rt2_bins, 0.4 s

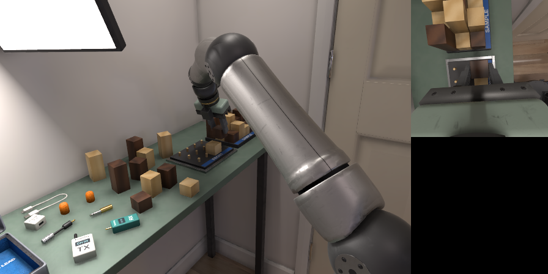R 591 -433 91, 1 -41 -91, -100 -2 0, 39. Base. Camera 19 384 462, 57 -73 -37, -80 -60 -5

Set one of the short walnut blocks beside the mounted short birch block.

0 128 128 105 128 128 128 188 128 128 128
